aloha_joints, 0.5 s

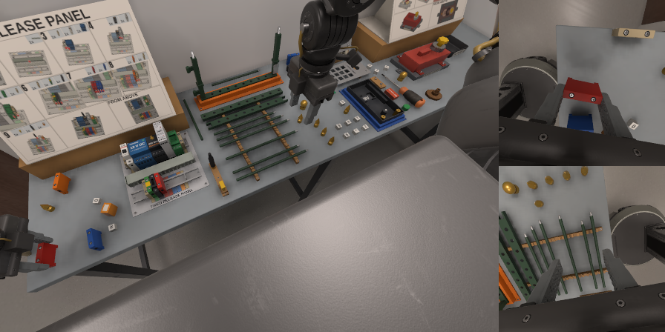R joints 120 50 -118 133 -74 11 81, 401 -320 976, 0 0 -100, -100 0 0, 59. L joints 102 59 -121 131 -70 -8 58, 373 371 859, 0 -1 -100, 98 -18 0, 49. Torso joints 712. Base. Camera 109 -28 1389, 43 -21 -88, -44 -90 0
[1.782, 1.034, -2.113, 2.280, -1.220, -0.144, 1.009, 0.44, 2.095, 0.867, -2.058, 2.325, -1.290, 0.191, 1.406, 0.53, 0.712, 0.000, 0.000, 0.000]

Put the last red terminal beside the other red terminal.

[1.843, 0.752, -2.034, 2.322, -1.232, -0.039, 1.384, 0.33, 2.101, 0.867, -2.056, 2.330, -1.291, 0.195, 1.411, 0.53, 0.710, 0.000, 0.000, 0.000]
